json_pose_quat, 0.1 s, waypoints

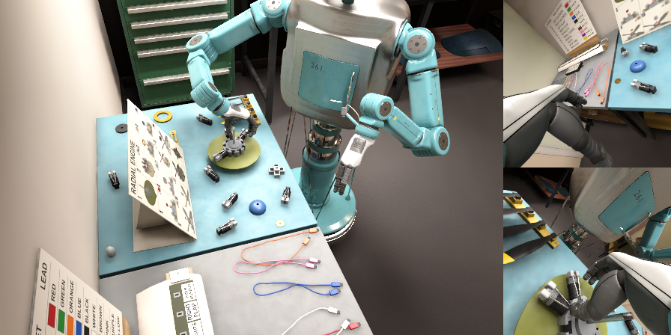R 378 -206 71, 3 10 -99, -71 70 5, 50, tips 16 15 124, 21 80 125, 4 80 125. L 453 195 136, 0 0 -100, -100 0 0, 96, tips 15 12 123, 21 -106 124, 4 -106 125. Base. Camera 1258 311 962, -61 -33 -72, -49 87 2
{"right": {"position": [0.378, -0.206, 0.071], "rotation": [0.034, -0.386, 0.921, 0.040], "gripper": 0.050, "thumb": [0.016, 0.015, 0.124], "index": [0.021, 0.080, 0.125], "middle": [0.004, 0.080, 0.125]}, "left": {"position": [0.453, 0.195, 0.136], "rotation": [0.000, -0.707, 0.707, 0.000], "gripper": 0.096, "thumb": [0.015, 0.012, 0.123], "index": [0.021, -0.106, 0.124], "middle": [0.004, -0.106, 0.125]}, "base": [0.000, 0.000, 0.000]}

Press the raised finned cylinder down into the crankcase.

{"right": {"position": [0.378, -0.205, 0.061], "rotation": [0.024, -0.389, 0.920, 0.050], "thumb": [0.015, 0.015, 0.124], "middle": [0.004, 0.081, 0.125]}, "left": {"position": [0.454, 0.195, 0.135]}}
